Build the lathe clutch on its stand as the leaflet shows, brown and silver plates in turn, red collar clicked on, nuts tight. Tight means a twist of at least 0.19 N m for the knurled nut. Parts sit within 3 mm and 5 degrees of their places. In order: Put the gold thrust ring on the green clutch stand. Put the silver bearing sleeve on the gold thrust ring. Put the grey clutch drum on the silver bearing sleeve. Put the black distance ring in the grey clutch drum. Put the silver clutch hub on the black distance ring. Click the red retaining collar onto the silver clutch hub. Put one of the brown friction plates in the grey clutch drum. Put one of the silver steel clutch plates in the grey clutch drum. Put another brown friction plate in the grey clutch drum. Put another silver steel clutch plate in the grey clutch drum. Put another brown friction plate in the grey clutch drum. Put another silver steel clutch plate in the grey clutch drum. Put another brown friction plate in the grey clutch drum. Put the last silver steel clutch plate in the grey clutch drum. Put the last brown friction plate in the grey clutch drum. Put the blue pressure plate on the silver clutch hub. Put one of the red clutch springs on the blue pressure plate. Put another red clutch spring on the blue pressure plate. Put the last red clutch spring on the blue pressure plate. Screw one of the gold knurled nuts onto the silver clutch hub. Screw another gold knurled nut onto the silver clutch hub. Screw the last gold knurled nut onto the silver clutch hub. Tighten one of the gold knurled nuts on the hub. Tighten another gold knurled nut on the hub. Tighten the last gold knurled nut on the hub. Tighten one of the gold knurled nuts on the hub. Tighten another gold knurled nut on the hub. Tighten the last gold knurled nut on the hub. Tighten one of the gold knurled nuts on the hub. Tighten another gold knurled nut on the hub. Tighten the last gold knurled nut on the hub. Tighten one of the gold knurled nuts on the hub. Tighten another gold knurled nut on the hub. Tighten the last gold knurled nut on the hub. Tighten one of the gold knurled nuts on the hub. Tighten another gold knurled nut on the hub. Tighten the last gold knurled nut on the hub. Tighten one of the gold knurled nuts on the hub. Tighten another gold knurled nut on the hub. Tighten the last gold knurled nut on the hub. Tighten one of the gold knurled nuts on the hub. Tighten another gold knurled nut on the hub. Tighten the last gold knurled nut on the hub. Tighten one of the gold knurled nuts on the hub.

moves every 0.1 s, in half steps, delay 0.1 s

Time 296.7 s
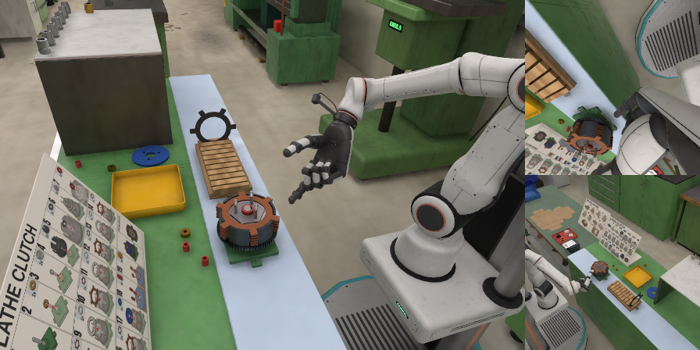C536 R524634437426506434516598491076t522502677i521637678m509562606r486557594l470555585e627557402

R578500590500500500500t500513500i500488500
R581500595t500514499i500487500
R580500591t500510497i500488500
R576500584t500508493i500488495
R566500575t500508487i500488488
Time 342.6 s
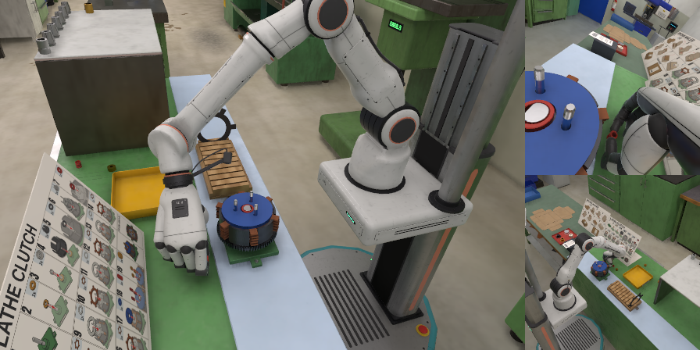C536 R471665388515599502509501400000t524549654i526581656m509561597r486557586l470557578e530538443

hold
R501496502m500501496r499501497l500501497
R501492502
R503482501m500502498r499502498l500501498
R503472501
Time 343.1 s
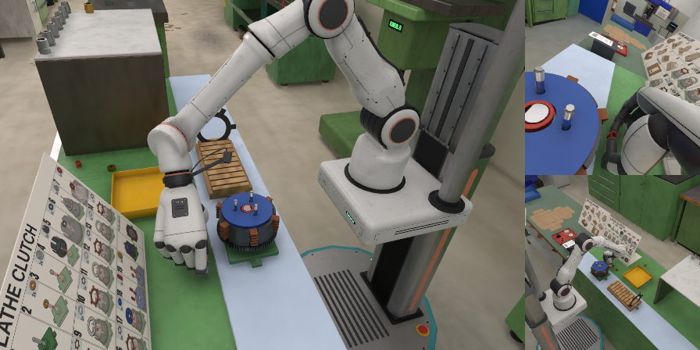C536 R471665389514599502509501400001t524549654i526581656m509562591r486558581l469559573e530537443

R499454504m500502499r500502498
R496434508500496500500
R500412517502492499500
R507398527504490499500
R524396538503490497500
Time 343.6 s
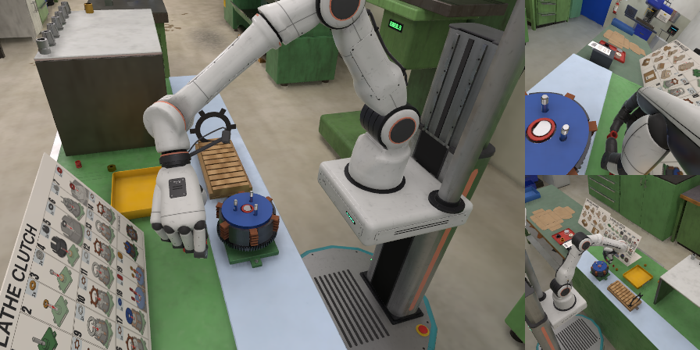C536 R471650390514599503512501401002t524549654i526581656m509564589r486560580l469559572e536532445

R544406548501490497500
R559426554501490497500
R565446554501492497500
R555474542501494497500
R540496529
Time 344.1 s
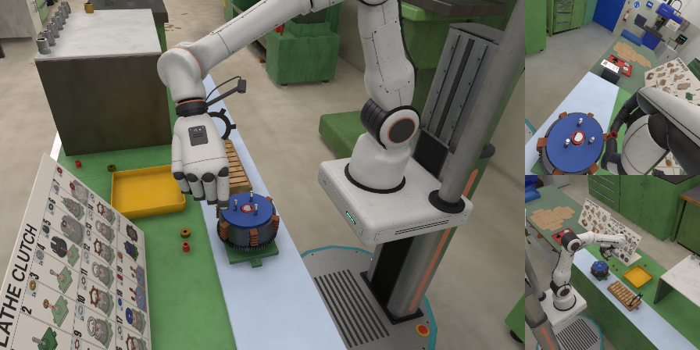C536 R483628403513599504520501402002t524549654i526581656m509564589r486560580l469559572e554522452

R520510514501498497500
R508514506
hold
R501502502501500497500
hold
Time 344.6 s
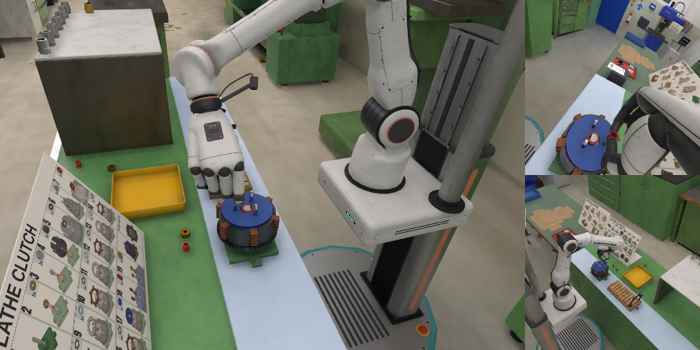C536 R488629407513599504522502402002t524549654i526581656m509564589r486560580l469559572e558521454

hold
R502504499
R502510499503500501500
R500512500
R498510501
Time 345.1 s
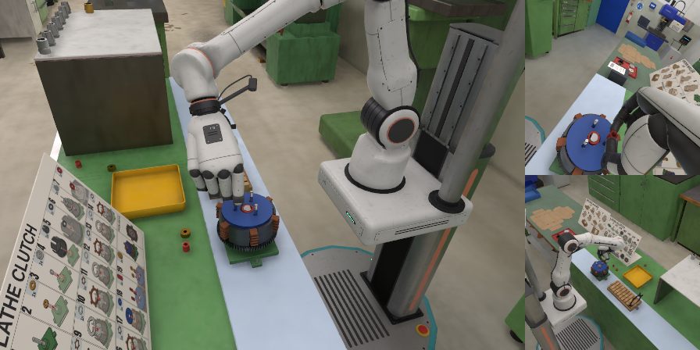C536 R488630406514599506522503402002t524549654i526581656m509564589r486560580l469559572e557521453

R500506500
R504500499t502505499r500501499
R506500500
R505500502
R502500506
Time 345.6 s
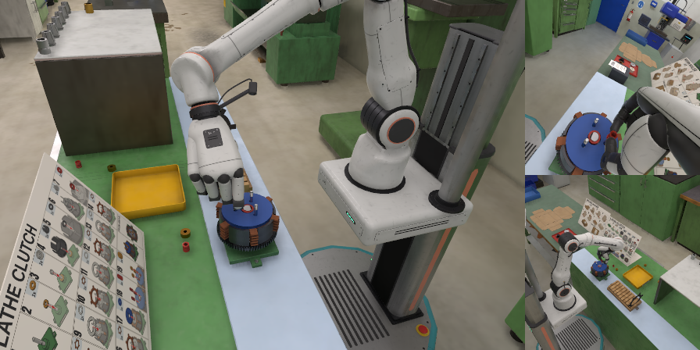C536 R488632406513599506522503402002t525549655i526581656m509564589r486561579l469559572e556522453

R500500506
R499500504
R497500503
hold
R500504500
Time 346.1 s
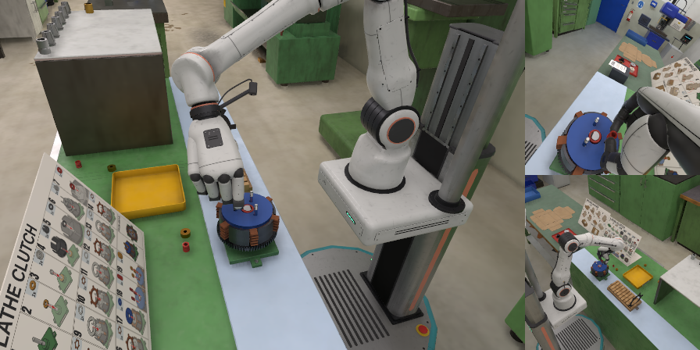C536 R488632406513599506522503402002t525549655i526581656m509564589r486561579l469559572e556522453

R503514501
R503522503
R503526501
R503526501
R501514502
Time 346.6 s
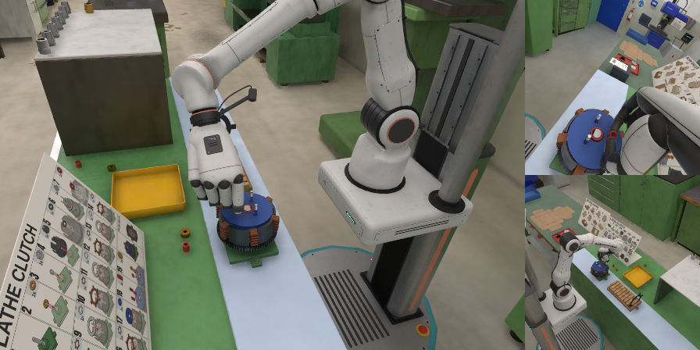C536 R488637406514599506522503402002t526549655i526581656m509564589r486561579l469559572e554523453

hold
hold
hold
Rt500503499i500497499
Rt500500499i500499500
